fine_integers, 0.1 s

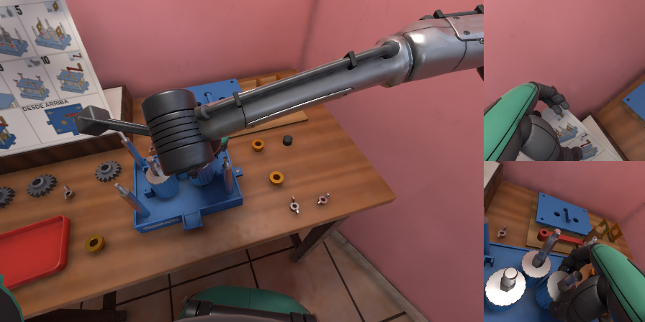R 374 126 927, -1 14 -99, 100 -1 -1, 42, tips 15 19 124, 24 76 125, 6 76 125, -10 43 56, -22 42 51. L 534 372 1182, -1 -1 -100, -97 -26 1, 58, tips 15 -10 124, 24 -83 125, 7 -83 125, -10 -41 66, -21 -39 59. Base. Head 6 46. Camera 142 9 1265, 58 8 -81, 11 -99 -2
37391,12625,92743,-21511,-21346,-1442,4174,1501,1905,12430,2421,7606,12537,618,7554,12546,-1024,4262,5609,-2180,4181,5070,53399,37182,118223,24846,-19034,8,5838,1492,-983,12442,2353,-8321,12513,671,-8320,12545,-1019,-4071,6552,-2112,-3944,5921,0,0,0,1108,8037

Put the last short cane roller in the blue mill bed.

37319,12629,92206,-21502,-21358,-1483,2692,1734,5007,11528,2185,5816,12136,592,6043,12095,-1061,4213,5589,-2138,4182,5058,53334,37131,118253,24850,-19038,14,5822,1497,-991,12445,2352,-8346,12521,674,-8324,12541,-1026,-4069,6536,-2149,-3944,5858,-1,5,1,1113,8035
